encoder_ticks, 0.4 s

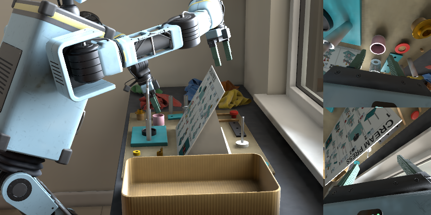R joints 126 7 -87 49 80 -102 98, 659 -128 317, 13 -22 -97, 86 52 0, 110. L joints 125 36 -123 111 -112 47 -125, 519 141 90, 32 -18 -93, 49 87 0, 63. Torso joints 416. Base. Camera -455 -1525 654, 49 82 -28, 85 -52 -3
3486,2131,1056,2607,2964,882,3169,110,3474,2459,647,3306,770,2584,626,63,416,0,0,2048

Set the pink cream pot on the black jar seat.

3486,2131,1056,2607,2964,882,3169,110,3469,2458,647,3302,762,2581,627,63,416,0,0,2048
